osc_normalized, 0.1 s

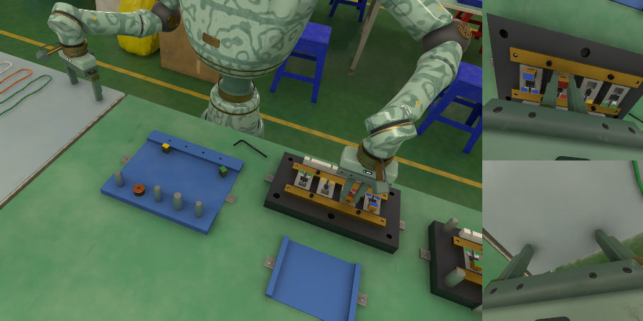R 359 -310 14, 0 0 -100, 0 -100 0, 110. L 233 507 63, 0 0 -100, 28 -96 0, 17. Base. Camera 794 529 644, -59 -35 -73, -60 80 11

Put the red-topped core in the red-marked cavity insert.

[0.000, 0.000, 0.000, 0.000, 0.000, 0.000, -1.00, -0.004, 0.001, -0.016, 0.000, 0.000, 0.000, 1.00, 0.000, 0.000, 0.000]
